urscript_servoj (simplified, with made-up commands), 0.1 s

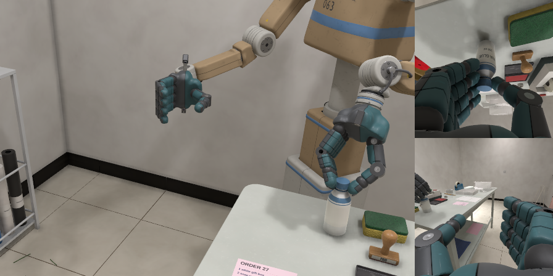R joints 35 2 44 103 -58 -15, 682 53 152, 42 91 0, 91 -42 -1, 77, tips 0 -53 181, 43 50 184, 14 50 184, -14 50 184, -43 50 184. L joints -4 54 113 29 -79 -38, 474 535 133, 45 30 -84, -55 83 0, 20, tips 0 28 179, 43 -19 184, 14 -19 184, -14 -19 184, -43 -19 184. Torso joints 708. Camera 1120 1140 638, -39 -80 -45, -91 41 5
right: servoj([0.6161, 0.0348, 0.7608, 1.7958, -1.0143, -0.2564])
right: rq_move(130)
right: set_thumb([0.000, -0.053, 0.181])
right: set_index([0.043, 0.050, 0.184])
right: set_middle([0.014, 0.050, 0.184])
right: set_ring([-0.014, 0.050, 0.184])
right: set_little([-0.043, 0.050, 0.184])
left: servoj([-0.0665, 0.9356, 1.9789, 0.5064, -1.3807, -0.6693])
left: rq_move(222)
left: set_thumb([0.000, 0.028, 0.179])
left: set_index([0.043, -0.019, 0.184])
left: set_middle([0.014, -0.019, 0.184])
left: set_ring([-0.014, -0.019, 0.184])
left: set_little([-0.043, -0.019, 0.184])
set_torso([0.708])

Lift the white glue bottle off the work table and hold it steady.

right: rq_move(129)
left: servoj([-0.0643, 0.9449, 1.9853, 0.5138, -1.3866, -0.6632])
left: rq_move(245)
left: set_thumb([0.000, 0.004, 0.171])
left: set_index([0.043, -0.008, 0.180])
left: set_middle([0.014, -0.007, 0.179])
left: set_ring([-0.014, -0.007, 0.179])
left: set_little([-0.043, -0.008, 0.180])
